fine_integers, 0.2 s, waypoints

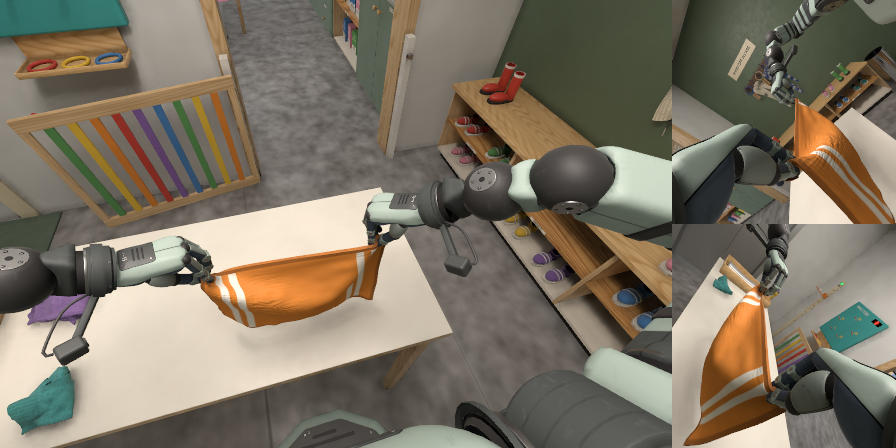R 390 -157 279, 13 15 -98, 60 78 19, 0, tips 13 31 105, 18 41 105, 3 38 105, -10 38 102. L 390 119 278, 11 -39 -91, -22 89 -41, 0, tips 12 -35 105, 19 -43 106, 2 -42 106, -11 -38 102. Base. Head -15 52. Camera 126 -19 693, 59 -16 -79, -26 -97 0
38964,-15708,27927,9822,28953,2789,0,1316,3143,10514,1841,4119,10524,260,3786,10504,-1048,3846,10228,39040,11925,27820,-3668,29913,-6310,0,1230,-3537,10515,1850,-4310,10584,215,-4193,10575,-1057,-3827,10219,0,0,0,-2611,9075

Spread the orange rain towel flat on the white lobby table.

36584,-15714,24452,8559,29693,2178,0,1676,6294,8852,1525,2153,9432,416,2990,9970,-1045,3886,10223,36730,11978,24362,-3654,30027,-5749,0,1679,-6693,8833,1525,-2271,9597,405,-3226,10066,-1056,-3794,10217,1,-66,0,-2607,9076
